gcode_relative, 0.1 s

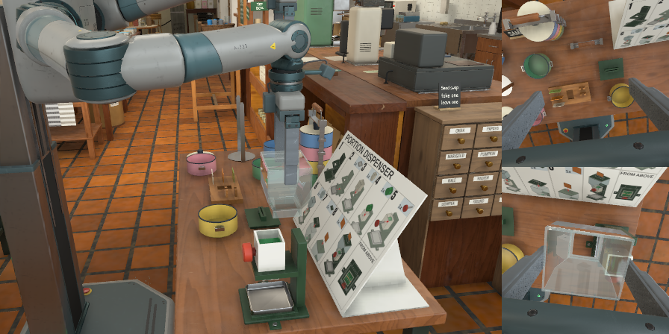R 591 -506 281, 0 1 -100, -2 -100 -1, 109. L 663 -104 458, 0 0 -100, 0 -100 0, 128. Base. Camera 418 -1348 624, 11 92 -37, 99 -12 -2

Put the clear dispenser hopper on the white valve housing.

T1 G91 G1 X-0.8 Y-17.5 Z0.8 A0.0 B0.0 C0.0 S99.3
